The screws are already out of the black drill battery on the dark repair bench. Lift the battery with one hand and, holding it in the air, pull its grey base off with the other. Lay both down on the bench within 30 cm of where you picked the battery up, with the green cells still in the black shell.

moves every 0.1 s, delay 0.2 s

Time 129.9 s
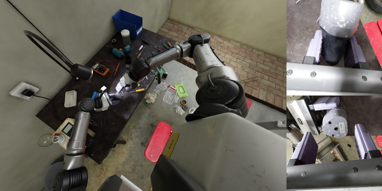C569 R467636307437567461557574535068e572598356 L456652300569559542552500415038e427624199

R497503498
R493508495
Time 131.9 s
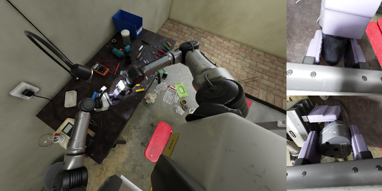C569 R460644302436567462557575534051e563607354 L456652300569559542552500415038e427624199

R507493504
R509490506
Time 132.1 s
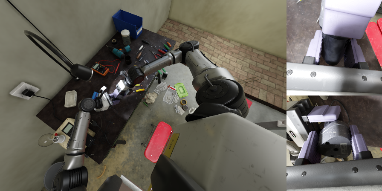C569 R460644302436567462557575535051e564607354 L457652300569559542552500415038e427624199

R511488506
R511488507
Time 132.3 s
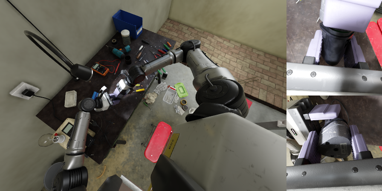C569 R462643303436567462557575534051e565605354 L456653300569559542552500415038e427624199

R511488507
R510490506
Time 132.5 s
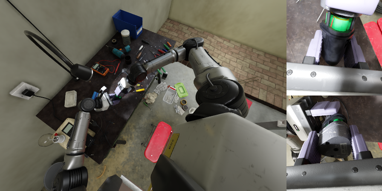C569 R464640305436567462557575534051e567603355 L456653300569559542552500415038e427624199

R506494504
hold
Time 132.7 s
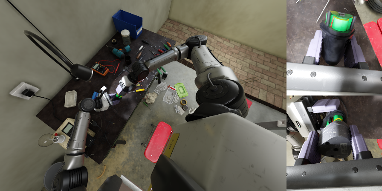C569 R466638306436567462557575534051e570600356 L456653300569559542552500415038e427624199

hold
hold
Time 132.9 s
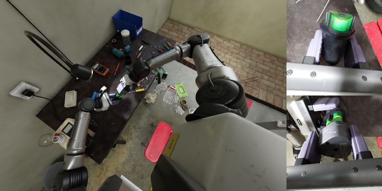C569 R467637307436567462557575534051e572598356 L456653300569559542552500415038e427624199

R500502499501500498500 L499500501499500501500
R500505499503500496500 L497501502498500503500
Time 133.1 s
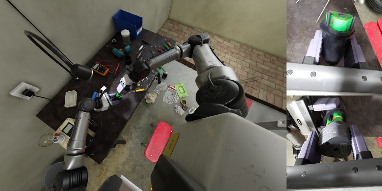C569 R467637307436567462557575534051e572598356 L456653300569559542552500415038e427624199

R500509497505500491500 L494503503496500506500
R501514496507500487500 L491504503494500509500
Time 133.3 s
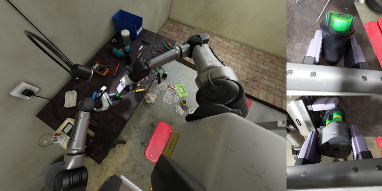C569 R467637306437568462558573535051e571598356 L456653300568560542552500415038e426624199

R501518496509500485500 L488506505494500511500
R501522496510500485500 L486507506494500512500
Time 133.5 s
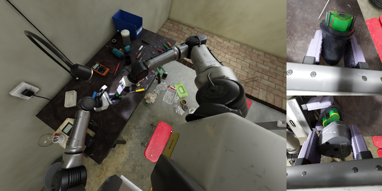C569 R467639306442574465563568538051e569599356 L455654301565565540552500415038e426622200

R501526495509500485500 L484509507493500512500e496483516
R502529495509500485500 L483511508493500511500e498484517
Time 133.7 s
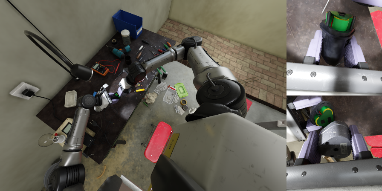C569 R468644305451582470570558542051e565602356 L452655302559572537552500415038e425620203

R502530496509500485500 L482514508493500511500
R502530497509500484500 L484516508493499511500
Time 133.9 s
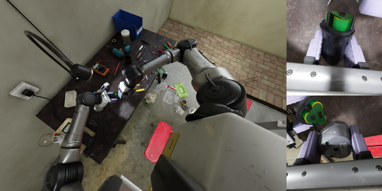C569 R468649304460588476575547546051e559605355 L449657304553578532552500415038e424616206

R503529498509500484500 L487516506493499511500
R502527500510500485500 L489516504494500511500
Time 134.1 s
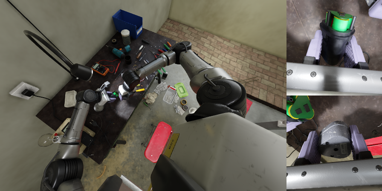C569 R468655303470593482580536548051e554608354 L445660305547584528552500415038e425613210

R502524501509500485500e474507493 L492514502494500512500
R503520501509500486500 L495512501494500511500
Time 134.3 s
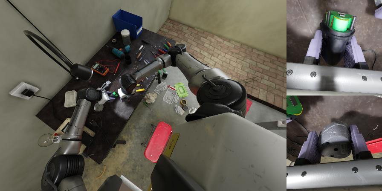C569 R469661303480597488583523550051e548611352 L443663306540588524553500415038e426612213

R502515501507500489500 L496509501495500508500
R502511500504500493500 L498507500497500505500
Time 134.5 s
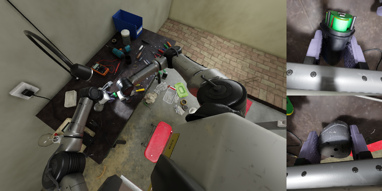C569 R469666303491599494585511551051e543613350 L441666307532593520553500415038e427610216

R501508500 L499505500
R500506500 L500504500499500501500
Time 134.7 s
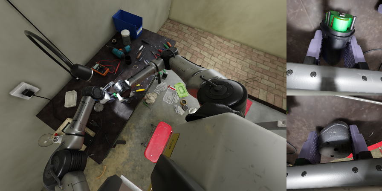C569 R470669303498600499586502552051e539614349 L441669307527595517553500415038e428610218

R500504500 L501503500
R500502501500500500514 L501502500500500500515
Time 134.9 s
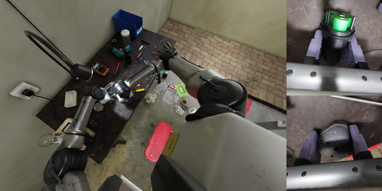C569 R470671303500600500586501552051e538615348 L440670307526595517553500415038e428610219

hold
R500502500 L500502500
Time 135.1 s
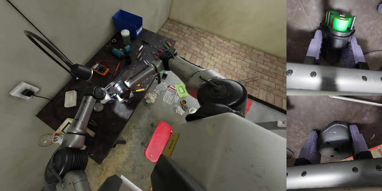C569 R470671303499600500586501552051e538615348 L441670307526595516553500415038e429610219

hold
hold
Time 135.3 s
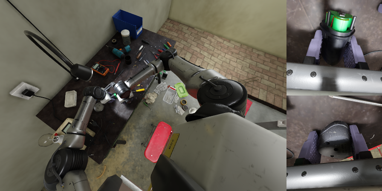C569 R470671303500600500586500552053e538615348 L441670307526595516553500415038e429610219

hold
hold
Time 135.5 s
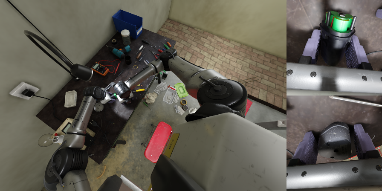C569 R470672303500600500586500552065e538615348 L440671307526595516553500415051e429610219

hold
R500494501 L498493499
R500487500 L495486497
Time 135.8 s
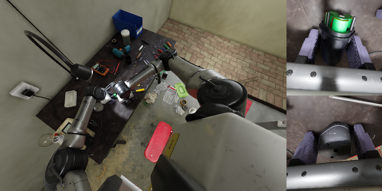C569 R470672303500600500586501552065e538615348 L441671307526595516553500415053e429610219

R500475500 L488475493
R500466500 L481468488
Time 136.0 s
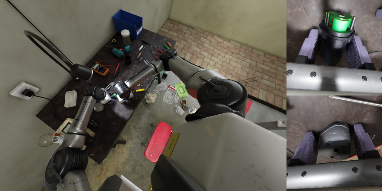C569 R470671303500600500586501552065e538615348 L440670307526595516553500415053e429610219

R499460500 L474465485e478480483
R499462500 L473470484
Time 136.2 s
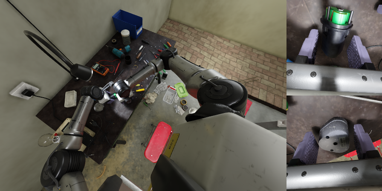C569 R470667303499600500586501552065e538613349 L439665306526595516553500415053e426608217

R500470500 L478479486
R501481500 L486487490
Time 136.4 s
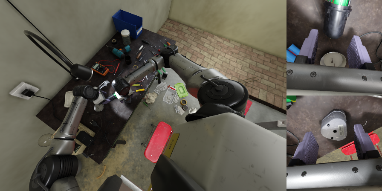C569 R470658303499600500586501552065e537610350 L434658302526595517553500415053e422604214

R501492500 L493495496
R500497500
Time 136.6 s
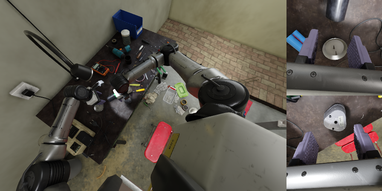C569 R470651303499600500586501552065e536608352 L428653299526595516553500415053e419601210

L500500500
R500500500
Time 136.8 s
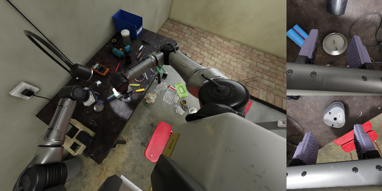C569 R470649303499600500586501552065e536607352 L427651298526595516553500415053e417600209

hold
hold
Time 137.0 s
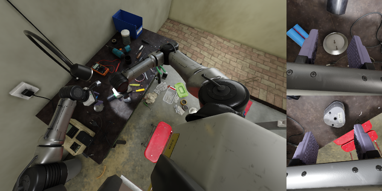C569 R470649303499600500586501552065e536607352 L427651298526595516553500415053e418600209

hold
hold
